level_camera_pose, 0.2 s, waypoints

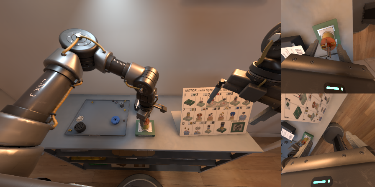R 299 250 195, 0 100 0, 70 0 -71, 110. L 27 481 297, 0 100 0, -51 0 -86, 62. Base. Camera 589, 0 67 74, 100 0 0
R575562299500600500570500429110 L507620324500600500449500414062 B500500500

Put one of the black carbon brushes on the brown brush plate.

R575563299 L507610324500600500448500414062
